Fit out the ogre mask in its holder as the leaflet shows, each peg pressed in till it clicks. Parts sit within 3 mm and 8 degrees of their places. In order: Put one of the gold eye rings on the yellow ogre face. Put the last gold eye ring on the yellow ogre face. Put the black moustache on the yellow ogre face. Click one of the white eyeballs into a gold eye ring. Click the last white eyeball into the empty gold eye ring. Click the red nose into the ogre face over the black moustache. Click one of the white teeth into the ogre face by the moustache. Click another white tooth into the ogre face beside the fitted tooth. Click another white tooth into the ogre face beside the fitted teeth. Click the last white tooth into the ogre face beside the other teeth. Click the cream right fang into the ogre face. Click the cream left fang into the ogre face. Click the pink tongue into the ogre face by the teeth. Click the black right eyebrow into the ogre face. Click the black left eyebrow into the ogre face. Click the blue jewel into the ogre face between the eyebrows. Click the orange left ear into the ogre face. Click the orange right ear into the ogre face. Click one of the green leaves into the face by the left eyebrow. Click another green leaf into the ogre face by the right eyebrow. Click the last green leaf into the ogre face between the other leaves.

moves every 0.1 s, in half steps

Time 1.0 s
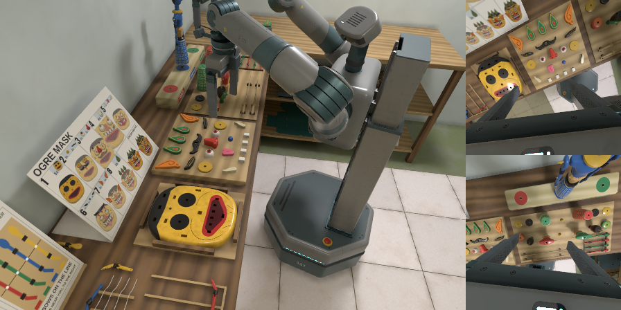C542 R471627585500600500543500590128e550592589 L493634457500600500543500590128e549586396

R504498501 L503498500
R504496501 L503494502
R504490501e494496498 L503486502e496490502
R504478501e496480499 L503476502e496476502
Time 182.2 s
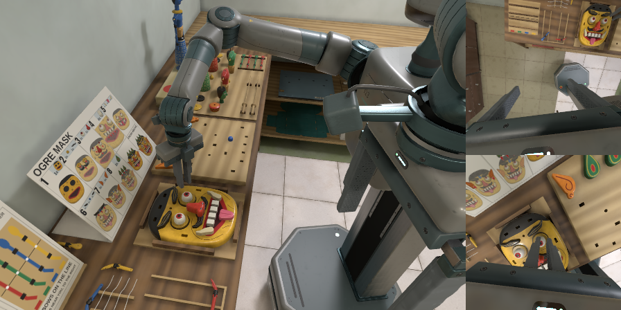C542 R465679415499600499575501566016e493586493 L540582299500600500489500599128e620534277

R561498618501532498500
R559500617501532498506
R558498618500532497500
R558500618501532498505e546490607
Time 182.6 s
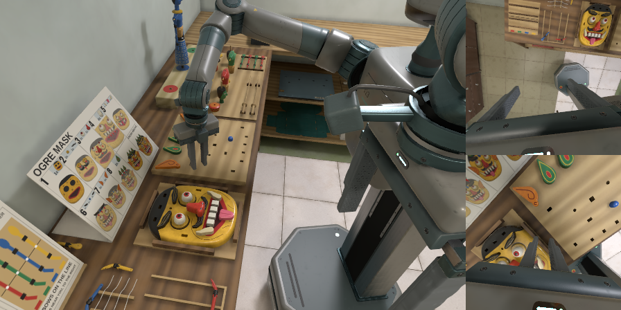C542 R474679435499600499586501551027e499584513 L540582299500600500489500599128e620534277

R558500618501532498500e552492606
R559500617501532498500e557496602
R559500617501532498500e565502609
R559502617501532498500e570506605
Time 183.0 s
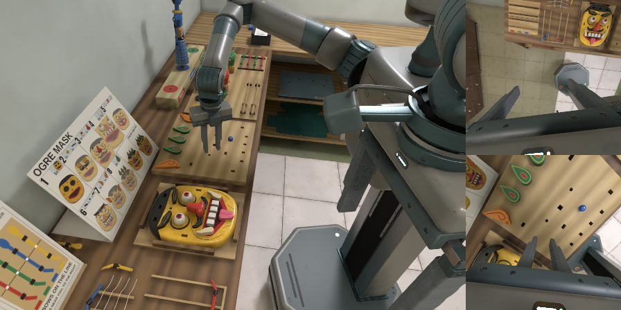C542 R484679456499600500594501533032e509583532 L540582300500600500489500599128e620534277

R557506615501532498500e574514600
R559516614501532498500e580520600
R554526607501532498500e579528591
R551534598501532498500e576532582
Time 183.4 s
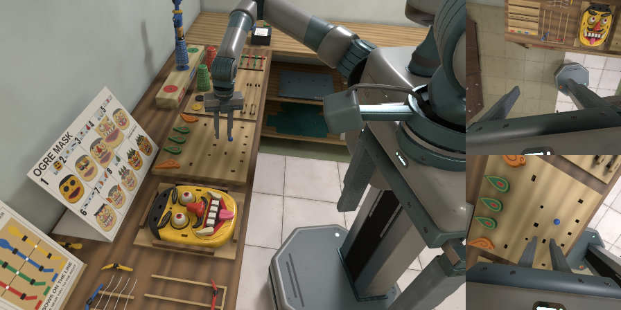C542 R492681473499600500599501517032e523586550 L540582300500600500489500599128e620534277

R540542576501532498500e557534560
R530544556500532500500e544542544
R517538533500532500500e526546528
R509530517500530500500
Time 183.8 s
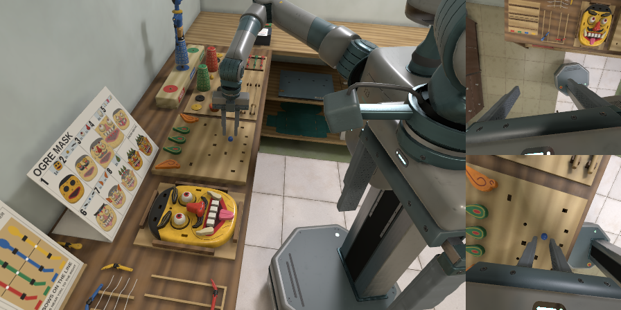C542 R499689487500600500600500495032e532593560 L540582300500600500489500599128e620534277

R505516506500520500500
R503506502
hold
hold
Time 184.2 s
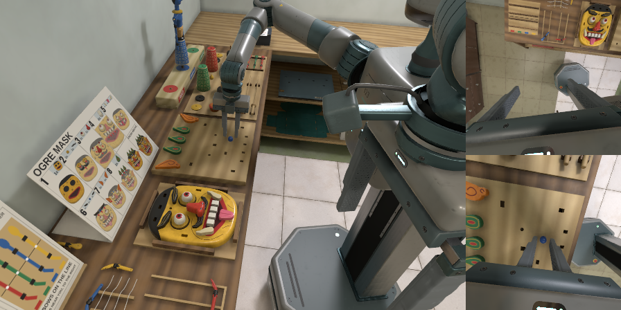C542 R499691488500600500599500486032e533595561 L540582300500600500489500599128e620534277

hold
hold
R500500497
hold
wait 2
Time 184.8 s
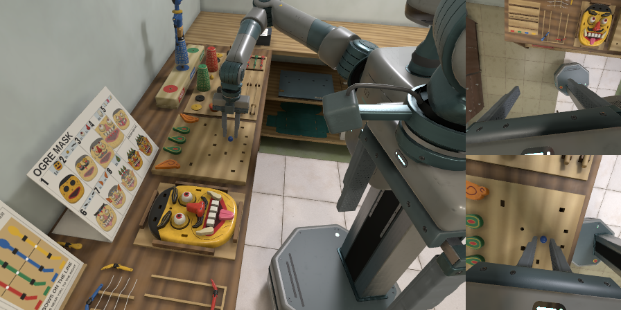C542 R499691487500600500599500486032e532595560 L540582300500600500489500599128e620534277

hold
R503510500500502500500
R504522498500502500493
R504526498
R501522498
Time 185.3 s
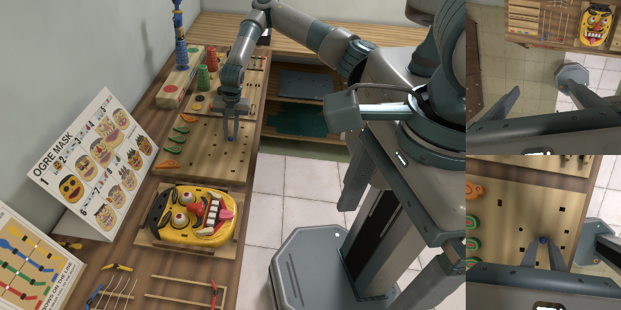C542 R499694487500600500599500485025e531597560 L540582300500600500489500599128e620534277

R500514500
R502506501
hold
R502498501500500500495
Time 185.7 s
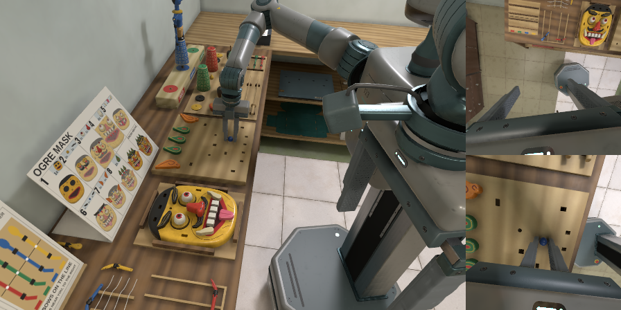C542 R499696487500600500599500485025e531598560 L540582300500600500489500599128e620534277

hold
hold
hold
R503500500502500501480
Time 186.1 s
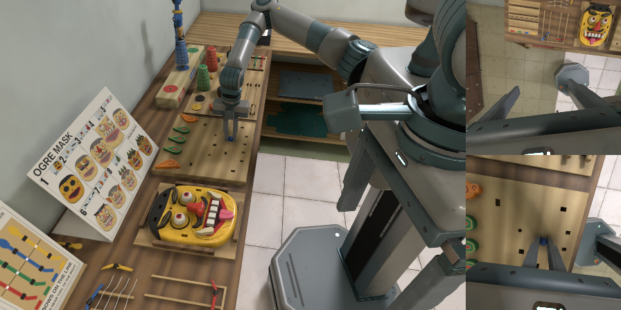C542 R499696487500600500599500485019e531598560 L540582300500600500489500599128e620534277

hold
hold
hold
R502488501
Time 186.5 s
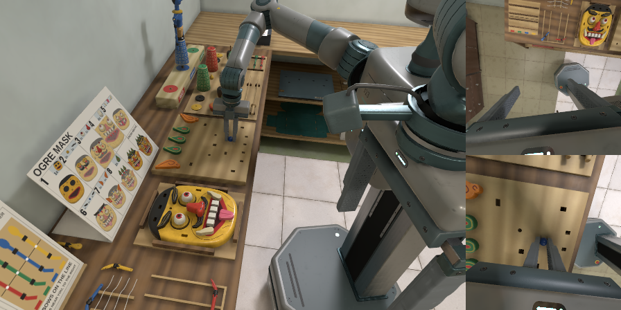C542 R499696487500600500599500485019e530598559 L540582300500600500489500599128e620534277

R501474498
R496452489
R488438476e487466487
R475432450e461458462
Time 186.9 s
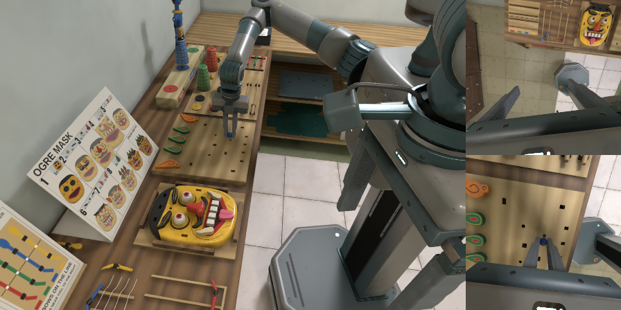C542 R498688485499600500599501485019e530595559 L540582300500600500489500599128e620534277

R460432424e437456438
R448442401e418456414
R440456388e410464397
R438470381e412474391
